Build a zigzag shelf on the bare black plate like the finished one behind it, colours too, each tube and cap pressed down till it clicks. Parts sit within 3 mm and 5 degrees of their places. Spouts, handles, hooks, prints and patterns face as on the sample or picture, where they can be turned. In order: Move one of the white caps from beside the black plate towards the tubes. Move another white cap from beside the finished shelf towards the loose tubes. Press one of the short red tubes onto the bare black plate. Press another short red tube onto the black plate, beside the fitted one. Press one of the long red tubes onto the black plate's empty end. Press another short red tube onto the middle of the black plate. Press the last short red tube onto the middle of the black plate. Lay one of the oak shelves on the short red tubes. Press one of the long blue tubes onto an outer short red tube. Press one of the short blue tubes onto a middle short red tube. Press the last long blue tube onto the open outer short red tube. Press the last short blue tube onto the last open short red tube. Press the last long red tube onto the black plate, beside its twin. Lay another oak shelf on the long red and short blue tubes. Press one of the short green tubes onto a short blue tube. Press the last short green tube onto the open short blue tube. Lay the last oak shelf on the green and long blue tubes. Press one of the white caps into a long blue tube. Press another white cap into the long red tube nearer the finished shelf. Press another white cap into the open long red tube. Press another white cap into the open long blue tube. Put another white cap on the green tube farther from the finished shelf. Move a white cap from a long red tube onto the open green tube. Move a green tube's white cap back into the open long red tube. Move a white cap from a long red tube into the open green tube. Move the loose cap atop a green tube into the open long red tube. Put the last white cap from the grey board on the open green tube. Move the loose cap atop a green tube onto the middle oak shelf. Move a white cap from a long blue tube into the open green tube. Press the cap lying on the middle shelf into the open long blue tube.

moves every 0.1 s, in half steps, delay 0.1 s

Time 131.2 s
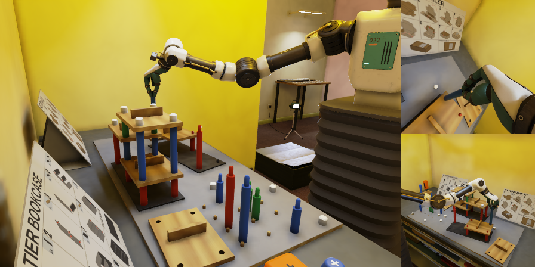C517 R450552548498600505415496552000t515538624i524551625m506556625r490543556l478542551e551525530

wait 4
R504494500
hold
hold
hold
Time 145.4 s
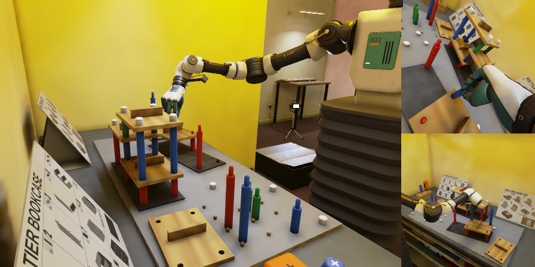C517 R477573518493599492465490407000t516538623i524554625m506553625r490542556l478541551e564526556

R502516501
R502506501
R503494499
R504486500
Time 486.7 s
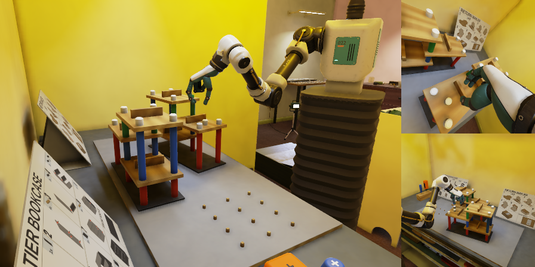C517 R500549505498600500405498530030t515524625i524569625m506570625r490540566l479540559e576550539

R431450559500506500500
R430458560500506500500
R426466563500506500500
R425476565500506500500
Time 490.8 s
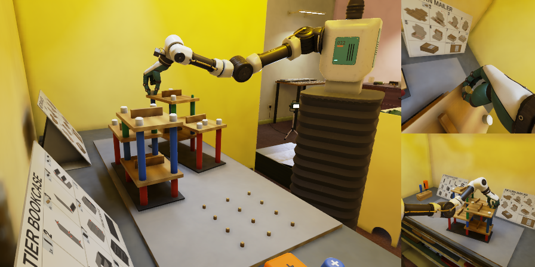C517 R450550549500600499409500542011t515536624i524561625m506562625r490540564l479540557e548524561

R505496507478500504500t505532484r500500497l501500498
R504494509475500505500i497483493r500500497l500500498
R505494507473500504500r500500497l500500498
R505494507473500504500
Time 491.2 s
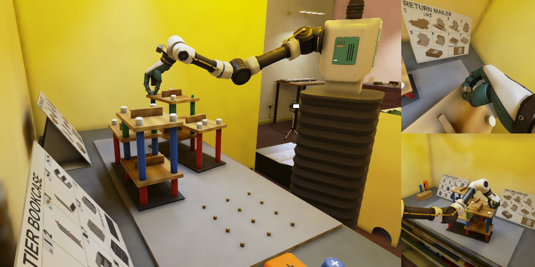C517 R450549549496598483409504542011t515535624i524560625m505562624r490540560l479540554e548528570

R505494507473500504500t504534483r500501497l500501498
R504496505478500504500
R504496505483500502500
R504496502486500502500t503533484i497482493m501485494r499501499l500501499
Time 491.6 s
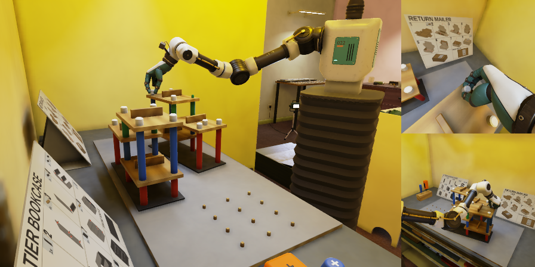C517 R450549550493594467409508541010t516535624i524561625m505562624r490541557l479541552e549529582

hold
hold
Rt501530485i497483493m500487495r500501499l500501499
Rt501532485m500486495
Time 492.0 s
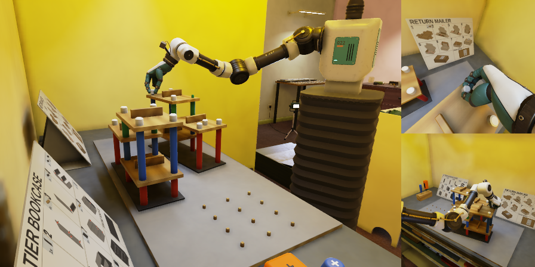C517 R451549550493593464409509541011t516535624i524561625m506562624r490542557l478542551e549529586

Rt502533483i496482492m500485494r500501499
hold
Rr500501500
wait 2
Rt500518494i498491497m500493498
R504498497t500500501i500499500m500499500
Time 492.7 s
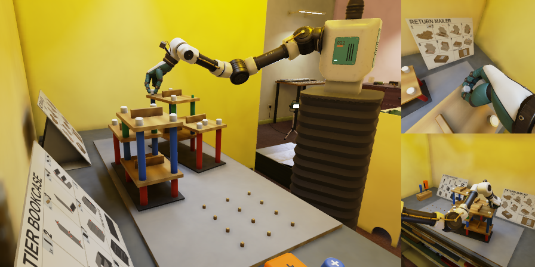C517 R450549550493593464409509541011t516535624i525560625m506562624r490543556l478542551e549529586

Rt500498500i500502500m500502500
R503498499t500497499i500504500m500505500
Rt500491499i500508500m500510501r500499502l500499501
Rt499491500i500509500m501512502r500498506l501497503
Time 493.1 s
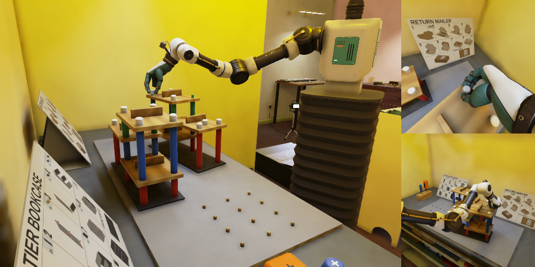C517 R450549550493593463409509540017t516531624i525564625m506563623r490543556l478542551e549529586

Rt499494500i499505500m501512502r500499504l501498506
Ri499501500m501511502r500497504l501498505
Ri499499500m500509502r500498504l500500502
Rl500500502
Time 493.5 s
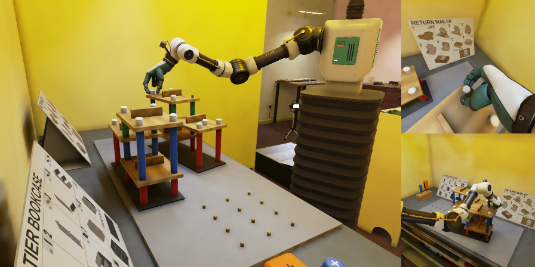C517 R451548550493593463409509540033t516524624i524570626m507574624r490540562l479539556e549529586

Rm500497501l500500502
R504494500m500491500r500500502
Rr500501501l500500502
R504492500503500499500m500494499r500501501
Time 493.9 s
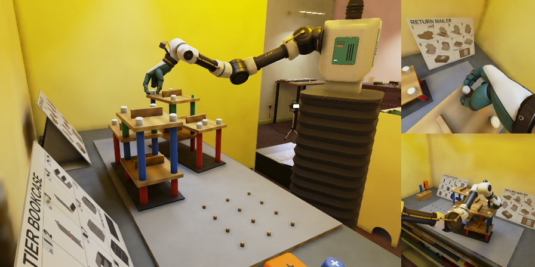C517 R450549550493593463409509540032t515524624i524570626m507573626r490539565l478539558e549529586

R504494497504498500500r500501501
R505494496507498499500m500495499
R504496497507498499500m500496499
R504496497507498499500
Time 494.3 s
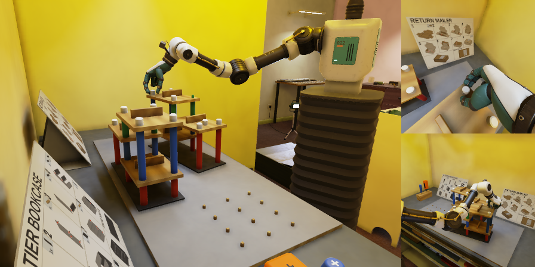C517 R450548550494594466409508540031t515524624i524570626m507570626r490540566l478539560e549529583

R505496498510498498500
R505496498510498498500m499498499
R504496497509498500500m500501500
R503494499509498500500
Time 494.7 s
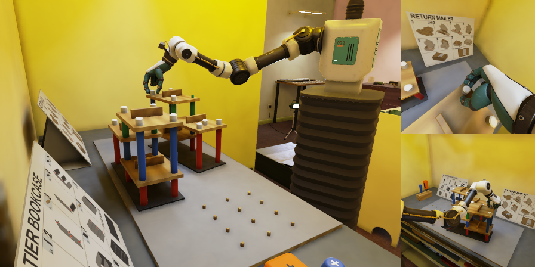C517 R450549549495596473408507539029t515524624i524570626m506567625r490540566l478539560e548529579

R503494499510498498500m500502501
R503494499508498497500
R504494497507498499500
R504494500509498500500
